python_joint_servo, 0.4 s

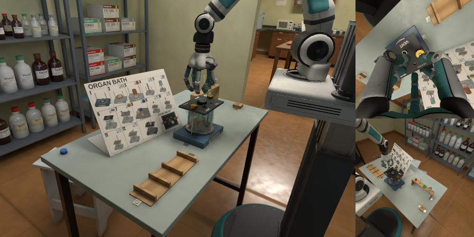R joints -17 9 130 0 41 23, 435 112 249, 0 0 -100, 99 -11 0, 39, tips 0 -28 147, 27 -9 146, 16 22 146, -16 22 147, -27 -9 147. Torso joints 771. Base. Camera 119 1001 552, 37 -82 -43, -90 -43 5
arm.servo_j([-0.292, 0.160, 2.268, -0.007, 0.710, 0.407])
arm.gripper.move(0.039)
arm.move_thumb(0.000, -0.028, 0.147)
arm.move_index(0.027, -0.009, 0.146)
arm.move_middle(0.016, 0.022, 0.146)
arm.move_ring(-0.016, 0.022, 0.147)
arm.move_little(-0.027, -0.009, 0.147)
torso.move(0.771)
base.move(0.000, 0.000, 0.000)

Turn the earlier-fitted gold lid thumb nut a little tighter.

arm.servo_j([-0.315, 0.305, 2.236, 0.003, 0.597, -0.149])
arm.move_thumb(0.000, -0.028, 0.146)
arm.move_index(0.026, -0.009, 0.146)
arm.move_middle(0.016, 0.023, 0.146)
arm.move_ring(-0.016, 0.022, 0.146)
arm.move_little(-0.026, -0.009, 0.146)
